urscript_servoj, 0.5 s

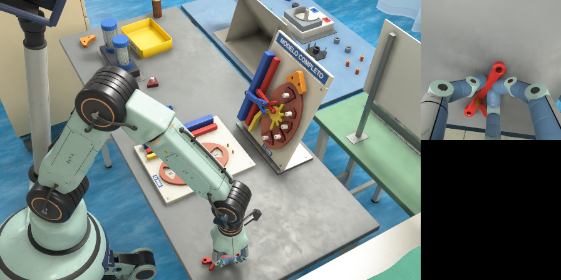R joints 27 12 114 9 44 59, 364 -188 16, 0 1 -100, -4 -100 -1, 7, tips 0 -15 146, 6 8 142, -6 8 143. Torso joints 135. Base. Camera 194 -767 1104, 14 67 -73, 98 -20 0
servoj([0.4757, 0.2080, 1.9921, 0.1504, 0.7677, 1.0298])
rq_move(243)
set_thumb([0.000, -0.015, 0.146])
set_index([0.006, 0.008, 0.142])
set_middle([-0.006, 0.008, 0.143])
set_torso([0.135])
set_base([0.000, 0.000, 0.0000])

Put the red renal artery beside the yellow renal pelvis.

servoj([0.4799, 0.1752, 1.9741, 0.1440, 0.8184, 1.0356])
rq_move(211)
set_thumb([0.000, 0.014, 0.126])
set_index([-0.020, -0.012, 0.117])
set_middle([0.020, -0.012, 0.117])
